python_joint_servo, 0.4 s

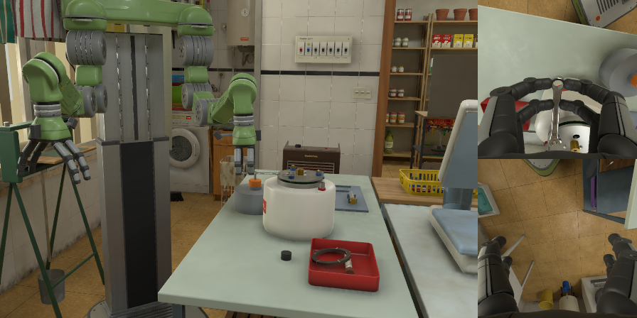R joints 23 -2 81 35 64 -152 0, 506 -376 228, 0 0 -100, 76 66 0, 126, tips 19 -85 140, 18 85 140, -18 85 140, -18 -85 140. L joints -7 2 61 52 117 149 92, 552 147 182, 3 4 -100, -83 55 -1, 13, tips 18 15 130, 18 -14 130, -18 -12 130, -18 10 130. Torso joints 766. Base. Camera 1631 -488 503, -85 48 -21, 49 87 1
right.servo_j([0.399, -0.032, 1.412, 0.619, 1.117, -2.658, 0.001])
right.gripper.move(0.126)
right.move_thumb(0.019, -0.085, 0.140)
right.move_index(0.018, 0.085, 0.140)
right.move_middle(-0.018, 0.085, 0.140)
right.move_ring(-0.018, -0.085, 0.140)
left.servo_j([-0.127, 0.038, 1.062, 0.902, 2.038, 2.594, 1.606])
left.gripper.move(0.013)
left.move_thumb(0.018, 0.015, 0.130)
left.move_index(0.018, -0.014, 0.130)
left.move_middle(-0.018, -0.012, 0.130)
left.move_ring(-0.018, 0.010, 0.130)
torso.move(0.766)
base.move(0.000, 0.000, 0.000)

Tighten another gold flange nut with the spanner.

right.servo_j([0.399, -0.036, 1.417, 0.620, 1.118, -2.660, 0.002])
left.servo_j([-0.103, -0.061, 1.150, 0.919, 2.041, 2.597, 1.449])
left.gripper.move(0.000)
left.move_thumb(0.018, 0.004, 0.123)
left.move_index(0.017, 0.006, 0.118)
left.move_middle(-0.019, 0.006, 0.117)
left.move_ring(-0.019, -0.008, 0.117)
